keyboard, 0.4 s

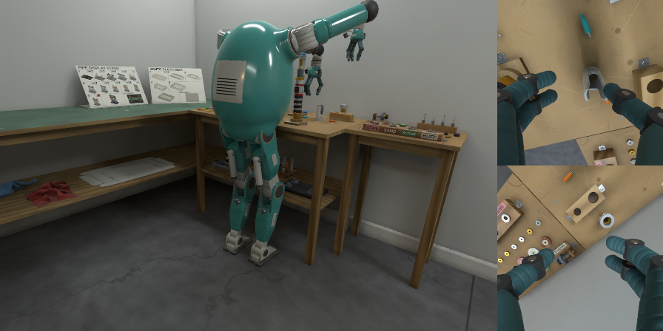R 599 -65 1768, 0 100 -1, -22 0 98, 56, tips 0 -37 145, 12 36 147, -12 36 147. L 383 134 1759, 0 100 1, 87 0 50, 51, tips 0 34 145, 12 -34 146, -12 -33 147. Base. Camera 1074, 1 32 95, 100 -3 0

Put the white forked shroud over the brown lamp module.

L> d42 f29 s19 q5
